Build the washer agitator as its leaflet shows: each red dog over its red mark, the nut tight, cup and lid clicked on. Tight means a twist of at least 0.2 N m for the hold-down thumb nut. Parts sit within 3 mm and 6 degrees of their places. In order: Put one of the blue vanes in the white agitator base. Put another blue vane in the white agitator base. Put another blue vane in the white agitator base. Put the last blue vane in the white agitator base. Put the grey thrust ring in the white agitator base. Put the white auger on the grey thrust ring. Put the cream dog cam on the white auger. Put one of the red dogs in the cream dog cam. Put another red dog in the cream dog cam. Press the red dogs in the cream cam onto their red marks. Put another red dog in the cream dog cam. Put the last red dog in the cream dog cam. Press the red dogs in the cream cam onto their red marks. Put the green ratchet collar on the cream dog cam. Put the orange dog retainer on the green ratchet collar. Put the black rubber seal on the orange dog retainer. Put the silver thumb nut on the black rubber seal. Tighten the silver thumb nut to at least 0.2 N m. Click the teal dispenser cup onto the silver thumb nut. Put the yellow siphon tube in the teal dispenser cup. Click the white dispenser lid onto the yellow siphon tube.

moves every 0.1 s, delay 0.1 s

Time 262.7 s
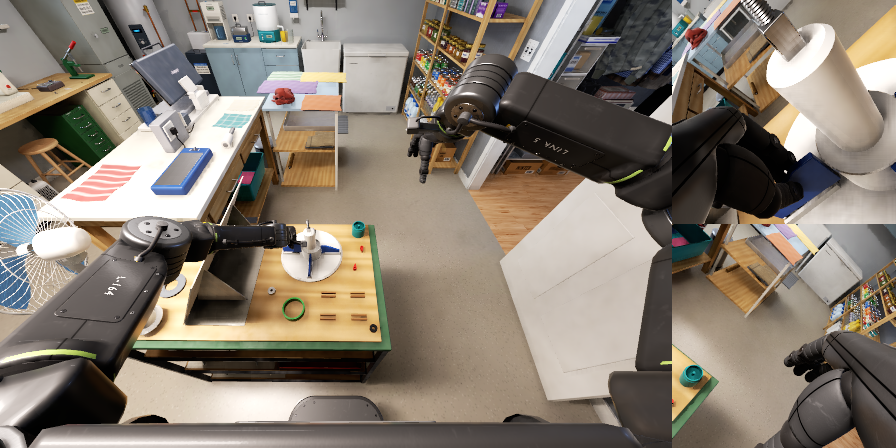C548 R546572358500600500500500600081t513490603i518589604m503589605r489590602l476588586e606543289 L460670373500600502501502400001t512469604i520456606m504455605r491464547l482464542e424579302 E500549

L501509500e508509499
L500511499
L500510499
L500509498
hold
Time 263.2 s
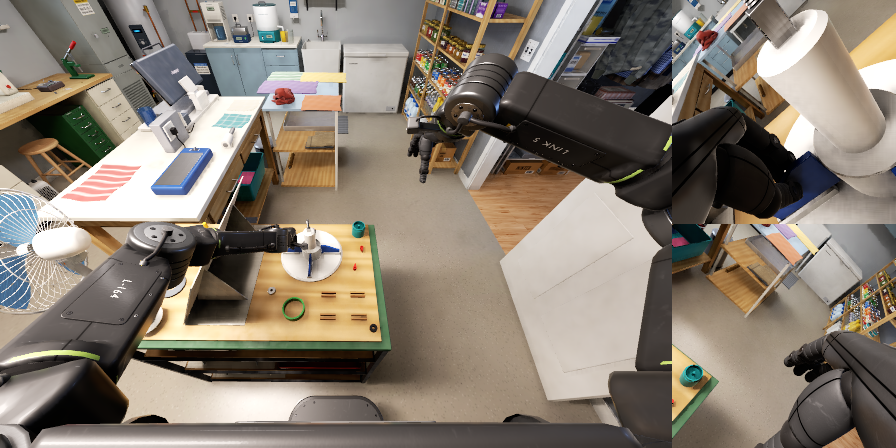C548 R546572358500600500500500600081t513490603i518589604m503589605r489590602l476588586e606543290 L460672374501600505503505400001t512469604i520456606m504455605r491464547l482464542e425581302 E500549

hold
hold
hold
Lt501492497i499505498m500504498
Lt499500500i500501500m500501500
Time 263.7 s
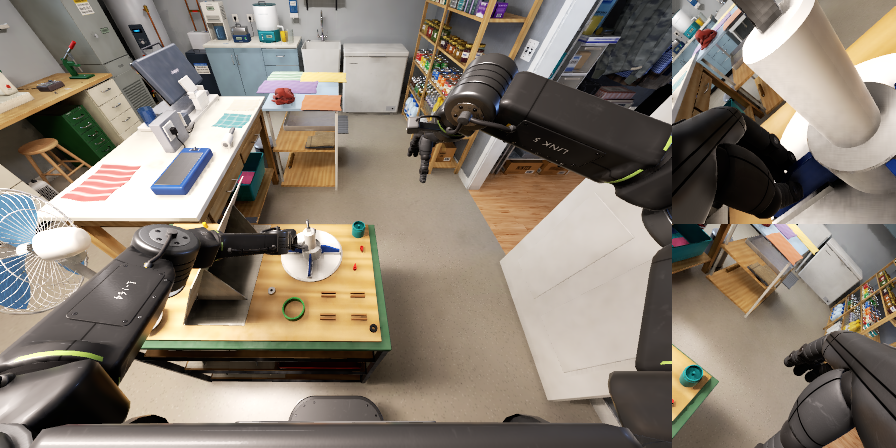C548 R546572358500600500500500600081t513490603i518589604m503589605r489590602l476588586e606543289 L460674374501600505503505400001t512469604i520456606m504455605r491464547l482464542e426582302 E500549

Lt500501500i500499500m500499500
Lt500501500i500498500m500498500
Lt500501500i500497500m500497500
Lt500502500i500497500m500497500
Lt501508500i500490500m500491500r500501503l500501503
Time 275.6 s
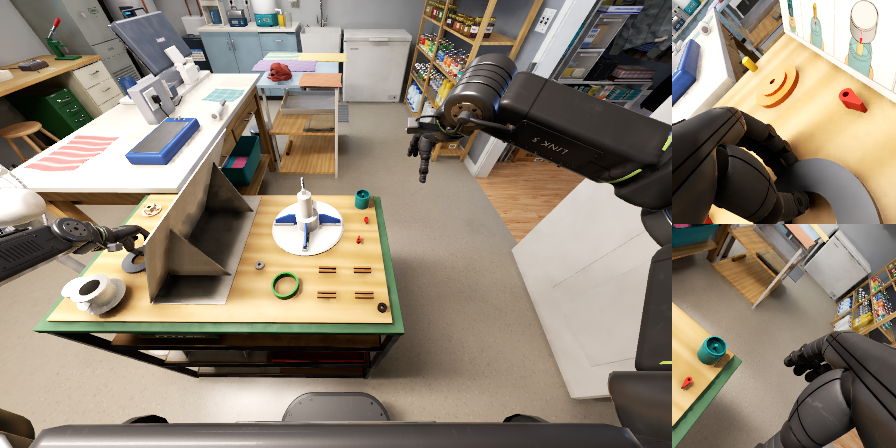C548 R546572358500600500500500600081t513490603i518589604m503589605r489590602l476588586e607543289 L356637348500600500500500400020t513478604i520444605m505445605r492466550l482467545e377560263 E500549

hold
hold
hold
R501500500
L501498499
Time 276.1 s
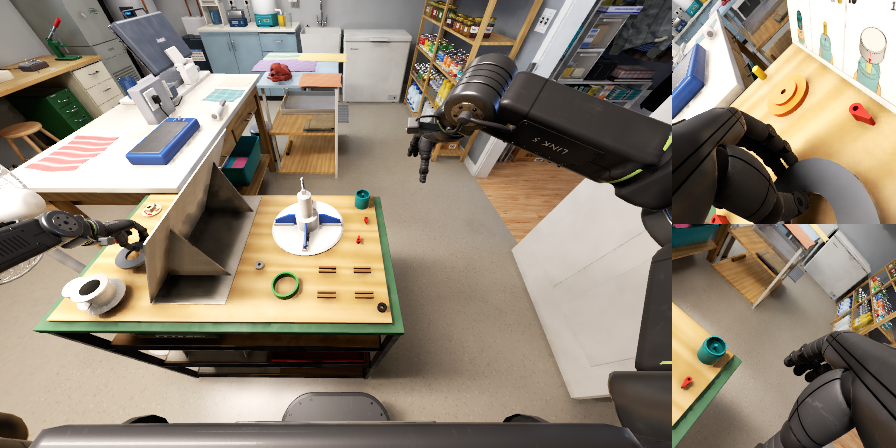C548 R546572358500600500500500600081t513490603i518589604m503589605r489590602l476588586e607543290 L356634348500600500500500400020t513478604i520444605m505445605r492465550l482466544e377558262 E500549

L503495499
L514479498
L526460496
L535446495
L540439494
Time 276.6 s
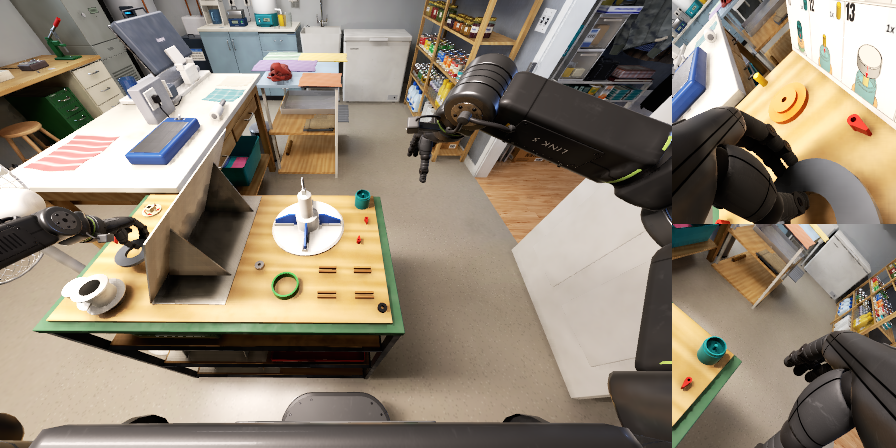C548 R546572358500600500500500600081t513490603i518589604m503589605r489590602l476588586e607543289 L360627348500600500499500400020t513478604i520444605m505445605r492465550l482466544e375554256 E500549

L541437494
L541437494
L541437494
L541437494
L541436494
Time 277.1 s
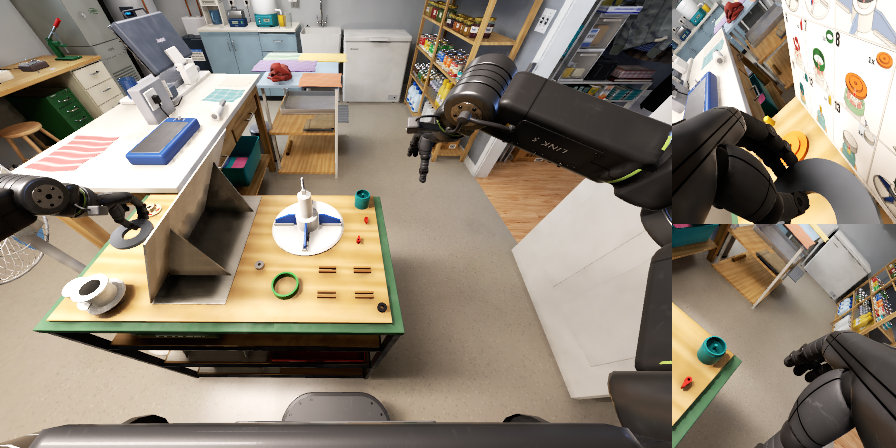C548 R546572358500600500500500600081t513490603i518589604m503589605r489590602l476588586e607543290 L376602346500600500500500400020t513477604i520444605m505445605r492465550l482466544e372551248 E500549

L541436494
L541436494e503485506
L542437494
L542437494
L542439494
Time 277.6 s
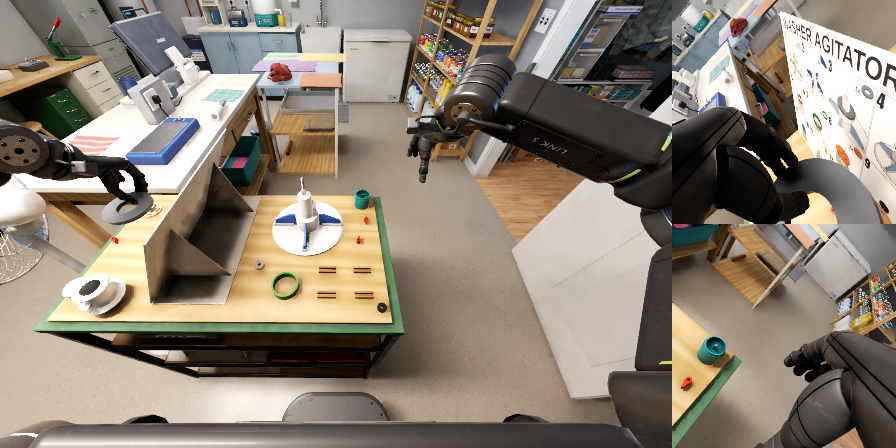C548 R546572358500600500500500600081t513490603i518589604m503589605r489590602l476588586e607543290 L392578344500600501500501400020t513477604i520444605m505445605r492465550l482466544e373546249 E500549

L546446493
L552456492e509476520
L560471491
L567484491
L571493490e514475524
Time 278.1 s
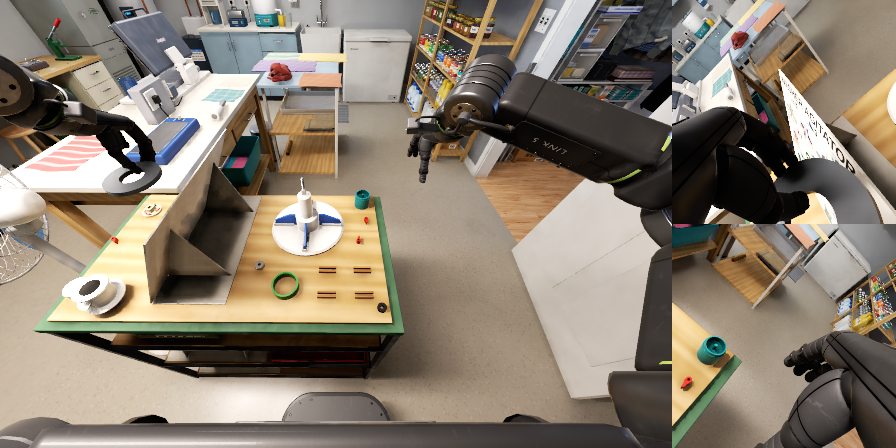C548 R546572358500600500500500600081t513490603i518589604m503589605r489590602l476588586e606543290 L415559341500600500500500400020t513477604i520444605m505445605r492465550l482466544e376537257 E500549

L573497490e518467525
L573499490e523461526
L573499490e528455526
L573500490e533456528
L573500489e538459530
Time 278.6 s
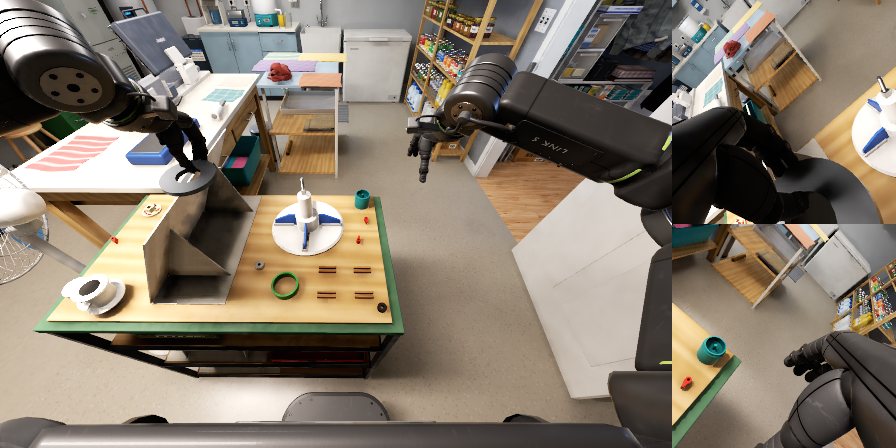C548 R546572358500600500500500600081t513490603i518589604m503589605r489590602l476588586e606543290 L442558339500600500500500400020t513478604i520444605m505445605r492465550l482466544e385522267 E500549

L572502490e544458529
L570506490e548462528
L563518491e546473529
L556532492e543486532
L549545493e540497535
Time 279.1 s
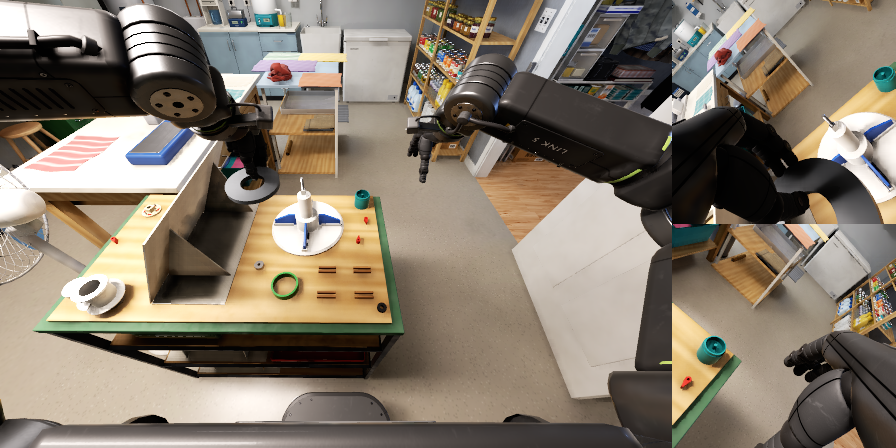C548 R546572358500600500500500600081t513490603i518589604m503589605r489590602l476588586e606543290 L469561335499600500500500400020t513477604i520444605m505445605r492465550l482466544e403508279 E500549

L544554493e540505537
L542558493t499494499m500504499r500499499l500499500e541512538
L541560493e544517539
L541560494e546523539
L541561494e548527537
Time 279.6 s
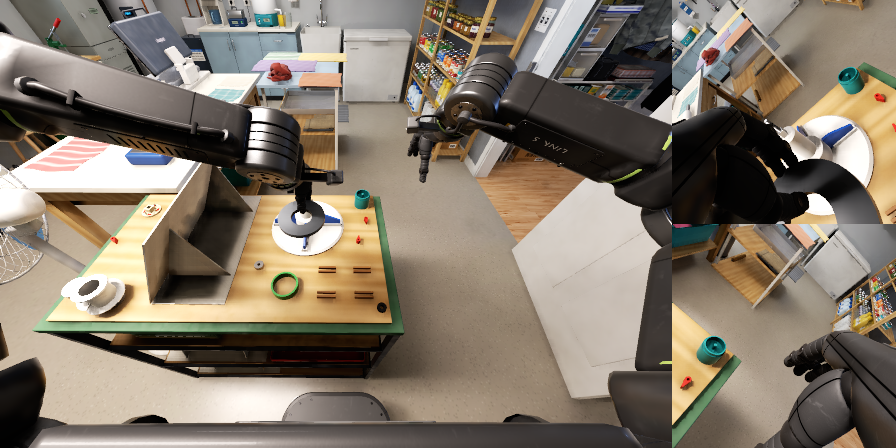C548 R546572358500600500500500600081t513490603i518589604m503589605r489590602l476588586e606543290 L487583333499600500500500400020t512478605i520444605m506445605r492464549l482465544e420512294 E500549

L541561494e550533535
L541561493e547542533
L541561494
L541561494
L540561494t501493499
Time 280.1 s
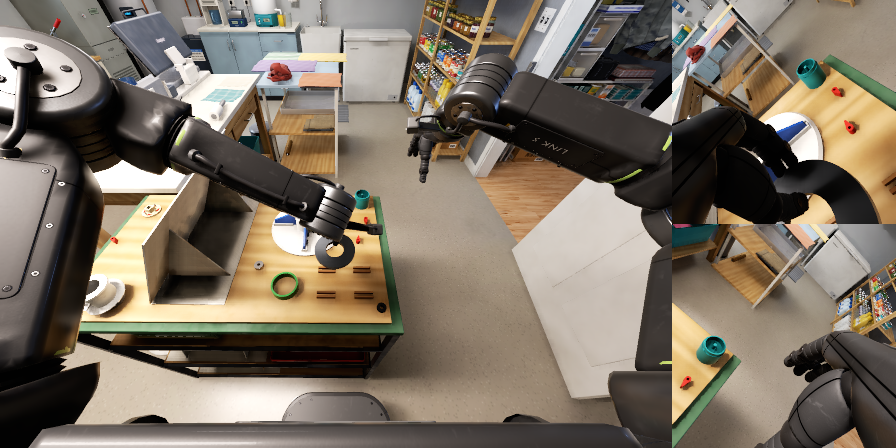C548 R546572358500600500500500600081t513490603i518589604m503589605r489590602l476588586e606543290 L504608331499600499500499400020t512478605i520445605m506445605r492464549l482465544e440527307 E500549

L539560493e548550513
L535557494e539552509
L528552495e529552505
L517536496e514541503
Le506525501
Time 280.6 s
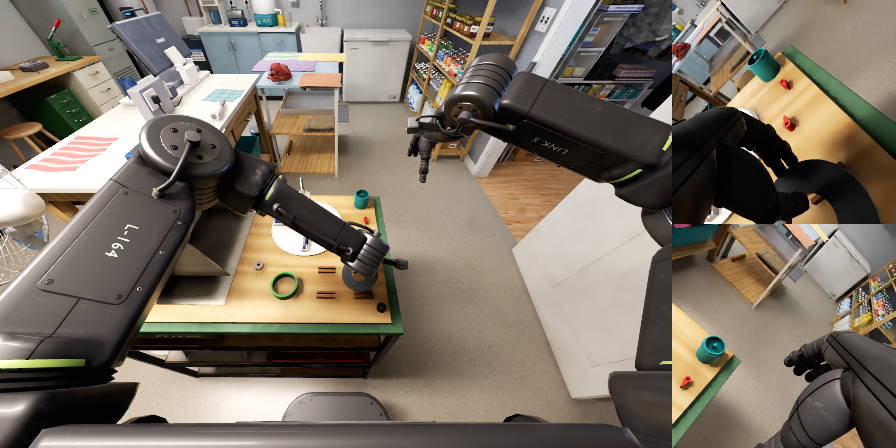C548 R546572358500600500500500600081t513490603i518589604m503589605r489590602l476588586e606543290 L518631329500600499500499400020t512478605i520445605m506445605r492464549l482465544e455546311 E500549

L502507499
hold
hold
hold
hold
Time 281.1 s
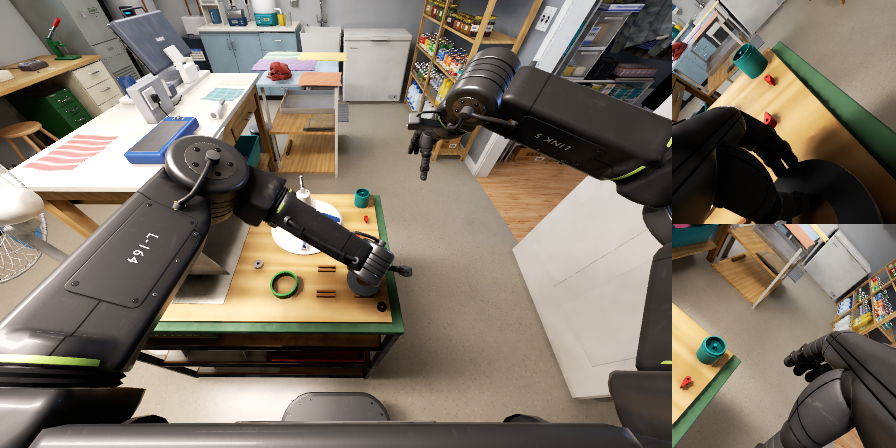C548 R546571358500600500500500600081t513490603i518589604m503589605r489590602l476588586e606542290 L519633329500600500500500400020t512478605i520445605m506445605r492464549l482465544e455548311 E500549

hold
L497500499
L496500499
hold
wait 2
Lt502493498i500502500
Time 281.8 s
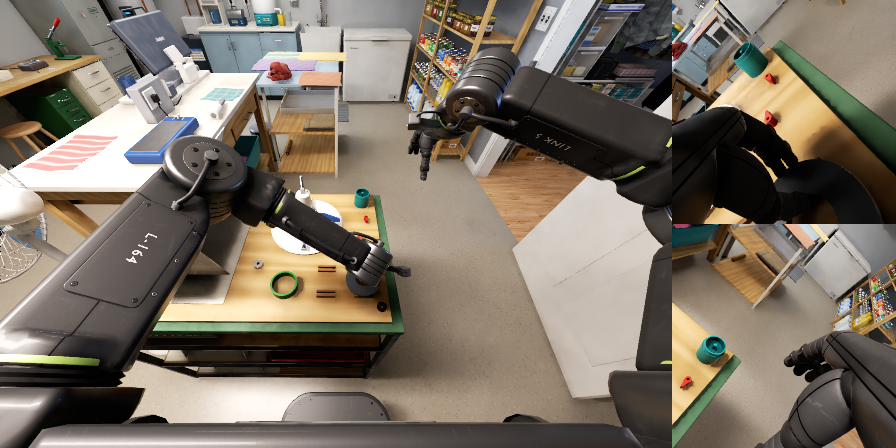C548 R546571358500600500500500600081t513490603i518589604m503589605r489590602l476588586e606542290 L519633329500600500500500400020t512478605i520445605m506445605r492464549l482465544e455548311 E500549

hold
L499499500499500500500
L500499501497500500500
L501500502495500500500
L501500503494500501500
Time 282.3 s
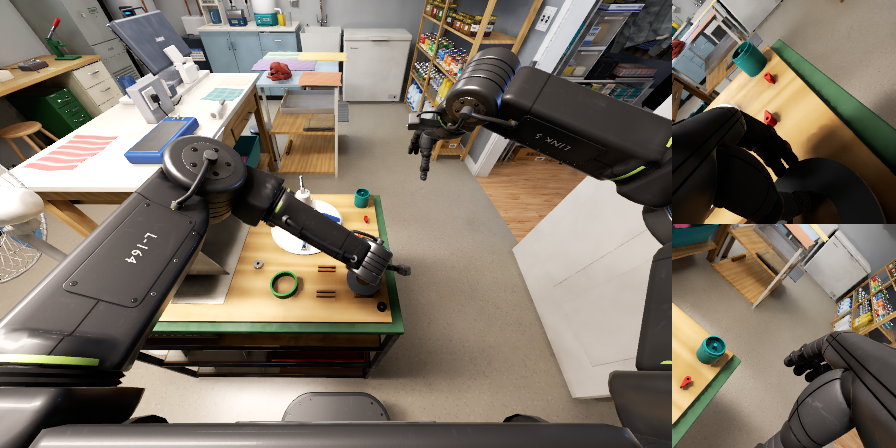C548 R546571358500600500500500600081t513490603i518589604m503589605r489590602l476588586e606542290 L519633330500600497500497400020t513478605i520444605m506445605r492464549l482465544e455548311 E500549

L501501503494500501500
L500504502494500501500t499494498
L500507501
L499509500
L499508500
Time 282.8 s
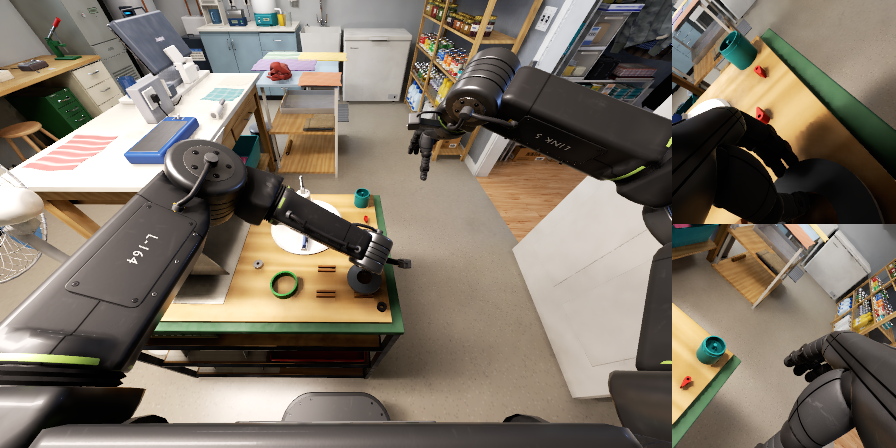C548 R546571358500600500500500600081t513490603i518589604m503589605r489590602l476588586e606542290 L519636331499600490500490400020t512478604i520444605m506445605r492464549l482465544e455550311 E500549

L499505499
hold
hold
hold
hold
Ri499500500m500489500r500496501
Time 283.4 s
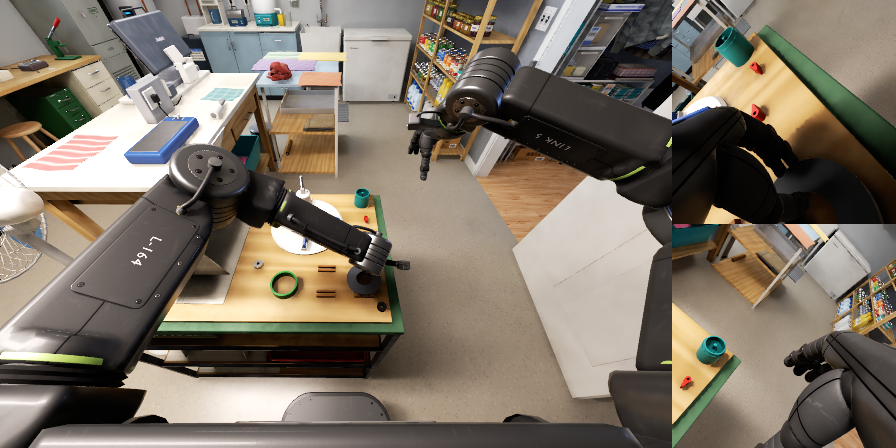C548 R546571358500600500500500600081t513490603i518589604m503589605r489590602l476588586e606542290 L519637331499600490500490400020t512478604i520444605m506445605r492464549l482465544e455551311 E500549

Ri497500500m500467492r500476499l501487505
Ri496500500m501453473r501450481l504461502
Ri496500500m502462461r502451459l506447481
Rm502482467r502473457l505462461
Rr501494474l502485465 L499500499
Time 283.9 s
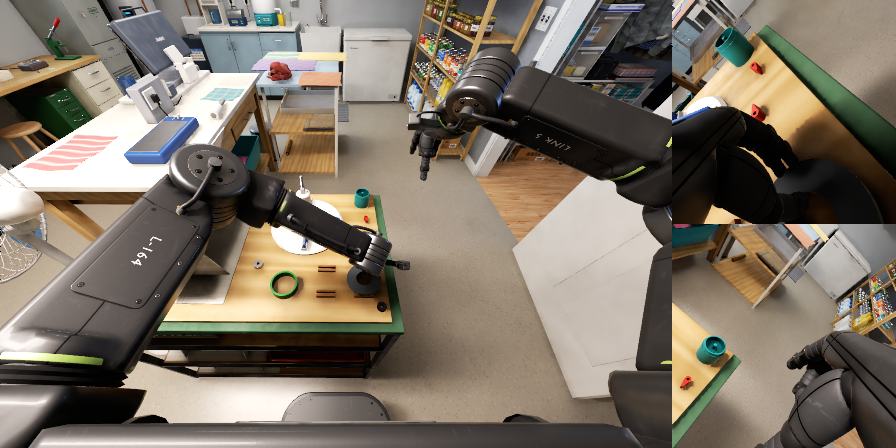C548 R546571358500600500500500600061t513490603i513589604m505537568r491533565l482533569e606542290 L519637331499600490500490400020t512478604i520444605m506445605r492464549l482465544e455551311 E500549

Rl500501483
Rr500500497l500501496
Rl500500498 Lt500496500i500501500m500502499
Lt500499500i500501500m500501500
Lt500501500i500499500m500499500
